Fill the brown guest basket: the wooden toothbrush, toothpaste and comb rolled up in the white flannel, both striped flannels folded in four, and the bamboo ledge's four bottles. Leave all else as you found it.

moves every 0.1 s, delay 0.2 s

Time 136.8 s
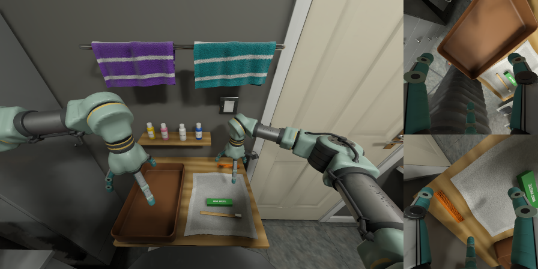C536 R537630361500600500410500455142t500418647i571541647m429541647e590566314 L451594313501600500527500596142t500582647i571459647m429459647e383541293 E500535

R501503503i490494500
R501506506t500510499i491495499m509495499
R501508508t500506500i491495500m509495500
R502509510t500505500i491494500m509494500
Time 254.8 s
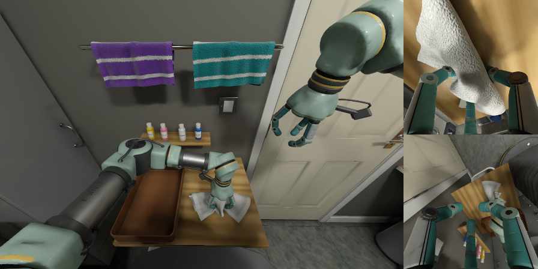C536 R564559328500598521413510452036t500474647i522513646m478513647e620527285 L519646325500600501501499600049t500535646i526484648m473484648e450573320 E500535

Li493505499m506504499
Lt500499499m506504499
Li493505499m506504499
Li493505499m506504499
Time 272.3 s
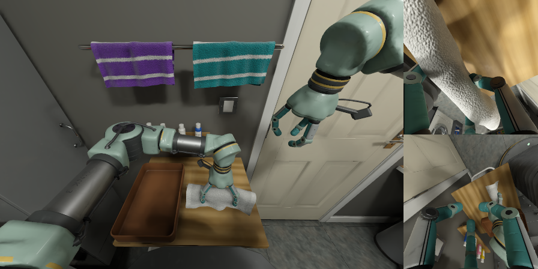C536 R564559328500598521413510452036t500474647i522513646m478513647e620527285 L517628325500600501508499600081t500504644i560462646m440462646e447559321 E500535

hold
hold
hold
hold
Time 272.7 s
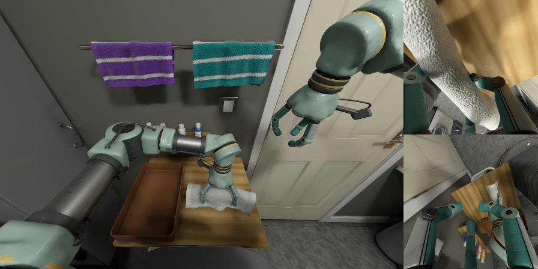C536 R564559328500598521413510452036t500474647i522513646m478513647e620527285 L517628325500600501508499600081t500504644i560462646m440462646e447559321 E500535

hold
hold
hold
hold
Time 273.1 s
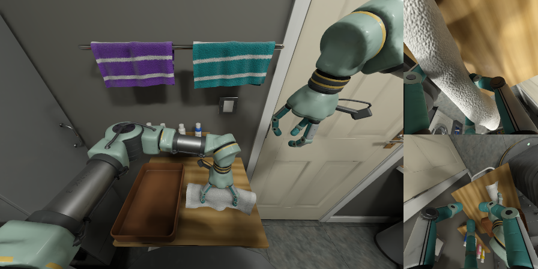C536 R564559328500598521413510452036t500474647i522513646m478513647e620527285 L517628325500600501508499600081t500504644i560462646m440462646e447559321 E500535

hold
L495495499500503500500
L491491499500506500500t500492495
L483486500500511500500
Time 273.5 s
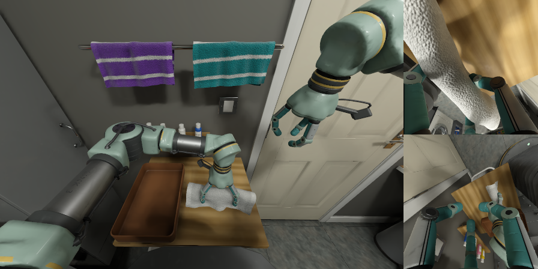C536 R564559328500598521413510452036t500474647i522513646m478513647e620527285 L517628325500600501508499600081t500504644i560462646m440462646e447559321 E500535

L478483500500514500500
L474482501500517500500
L473482500500518500500t500492495
L473485500499519500500
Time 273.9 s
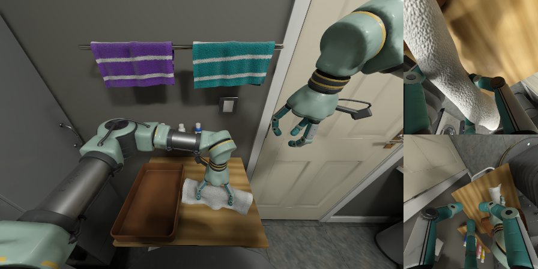C536 R564559328500598521413510452036t500474647i522513646m478513647e620527285 L512624326500600501519499598080t500503644i560462646m440462646e444557321 E500535

L473488500500519500500t500492495
L473492500499519500500
L473493501500519500500t500491495
L474494501500519500500
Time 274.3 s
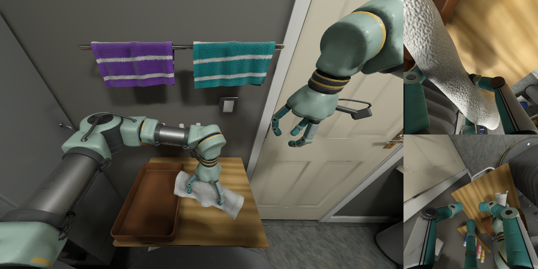C536 R564559328500598521413510452036t500474647i522513646m478513647e621527285 L505620326500600500538500592080t500503643i560462646m440462646e436552320 E500535

L474495501500519500500
L475495500500519500500
L475496500500519500500
L475496500500519500500t500491494
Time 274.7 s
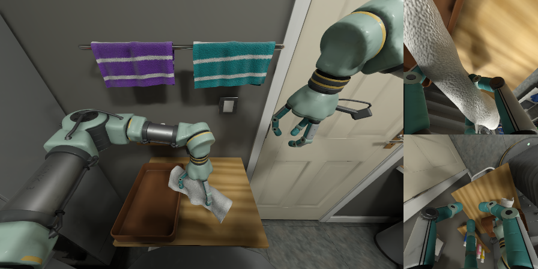C536 R564559328500598521413510452036t500474647i522513646m478513647e621527284 L497619327500600500556500583080t500502643i560462646m440462646e429549319 E500535

L474496500500519500500
L474496500500520500500
L474497500500519501500
L473497500500519501500
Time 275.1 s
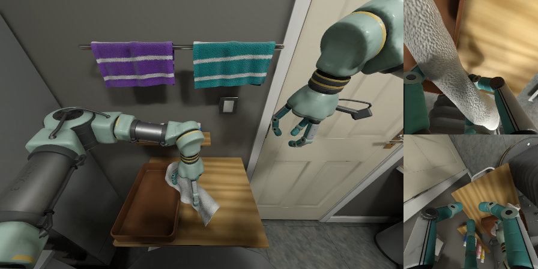C536 R564559328500598521413510452036t500474647i522513646m478513647e621527284 L490618327500600500571499570079t500502643i559462646m440462646e422547317 E500535

L473498500500519500500
L472498500500519500500
L472498500500519500500
L470499499500519500500t500491495
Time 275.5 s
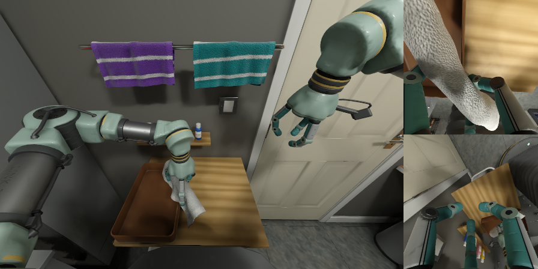C536 R564559328500598521413510452036t500474647i522513646m478513647e621527284 L482617327500600501584500554079t500502643i559462646m440462646e415545314 E500535

L468500499500519500500t500490494
L465502499500519500500
L463504500500519500500
L463506500500519500500
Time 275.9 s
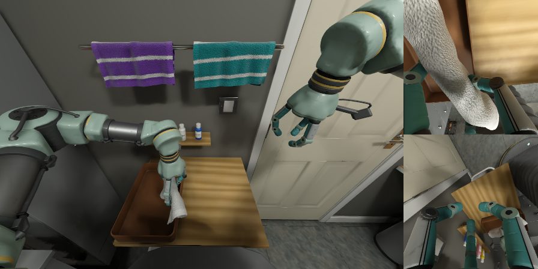C536 R564559328500598521413510452036t500474647i522513646m478513647e621527284 L473618327500600500593500536079t500500642i561462646m440463646e407543311 E500535

L464508500500519500500
L469511499500518500500
L474514499500517501500
L481521499500514501500
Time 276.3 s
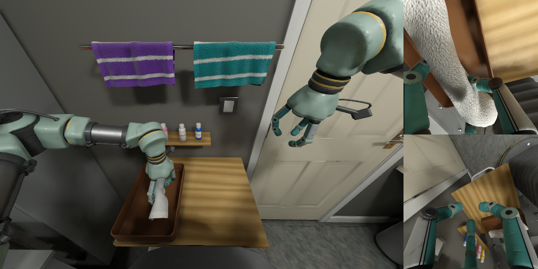C536 R564559328500598521413510452036t500474647i522513646m478513647e621527285 L462620328500600500599500516080t500498641i560464646m440463646e398543306 E500535

L486527500500510501500
L490528501500506500500
L493525501500504500500
L496517500
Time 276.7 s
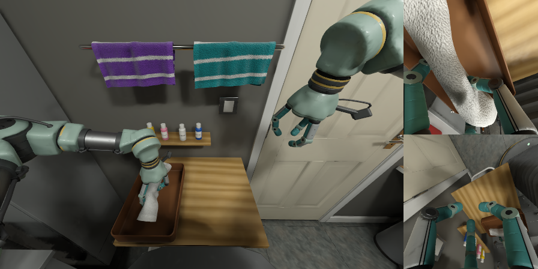C536 R564559328500598521413510452036t500474647i522513646m478513647e621527285 L456627328500600500600500502080t500497641i560464646m440463646e394546303 E500535

hold
hold
hold
hold
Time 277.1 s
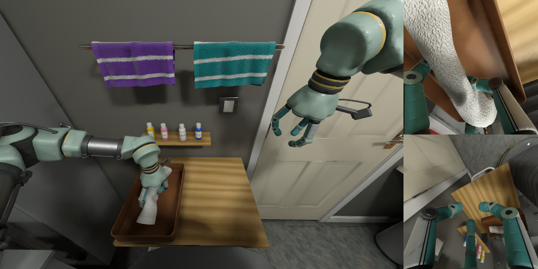C536 R564559328500598521413510452036t500474647i522513646m478513647e621527284 L455632328500600500600500499079t500497641i560464646m440463646e393550303 E500535

hold
hold
hold
hold
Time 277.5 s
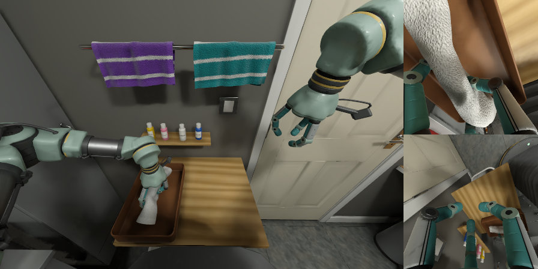C536 R564559328500598521413510452036t500474647i522513646m478513647e621527285 L455632328500600500600500499080t500497640i560464646m440464646e393550303 E500535

hold
hold
hold
hold
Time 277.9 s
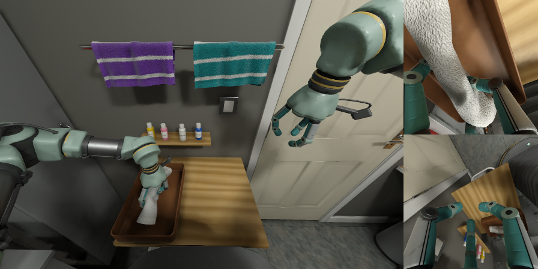C536 R564559328500598521413510452036t500474647i522513646m478513647e621527285 L455632328500600500600500499080t500497640i560464646m440464646e393550303 E500535

hold
hold
hold
hold
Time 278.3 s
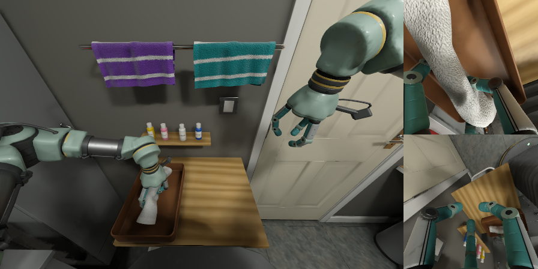C536 R564559328500598521413510452036t500474647i522513646m478513647e621527285 L455632328500600500600500499080t500497640i560464646m440464646e393550303 E500535

hold
hold
hold
hold
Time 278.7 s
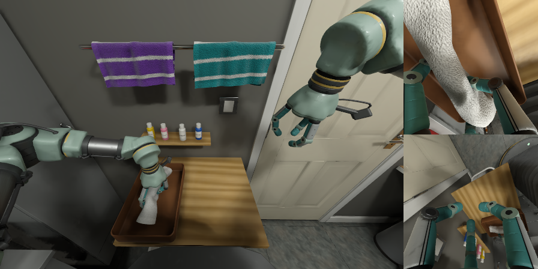C536 R564559328500598521413510452036t500474647i522513646m478513647e621527285 L455632328500600500600500499080t500496640i560464646m440464646e393550303 E500535

hold
hold
hold
hold
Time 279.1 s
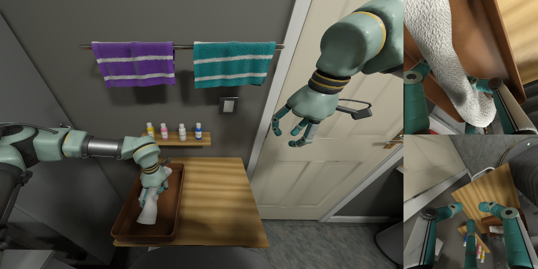C536 R564559328500598521413510452036t500474647i522513646m478513647e621527285 L455632328500600500600500499080t500496640i560464646m440464646e393550303 E500535

hold
hold
hold
hold
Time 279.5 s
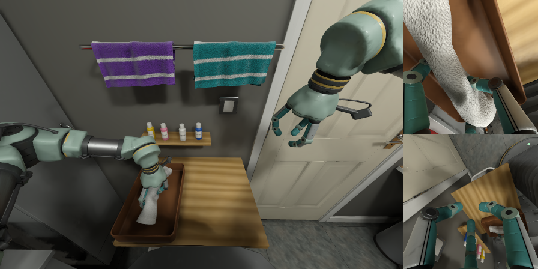C536 R564559328500598521413510452036t500474647i522513646m478513647e621527285 L455632328500600500600500499080t500496640i560464646m440464646e393550303 E500535

hold
hold
hold
hold
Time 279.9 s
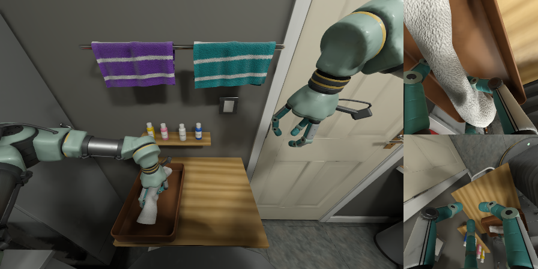C536 R564559328500598521413510452036t500474647i522513646m478513647e621527285 L455632328500600500600500499080t500496640i560464646m440464646e393550303 E500535

hold
hold
hold
hold
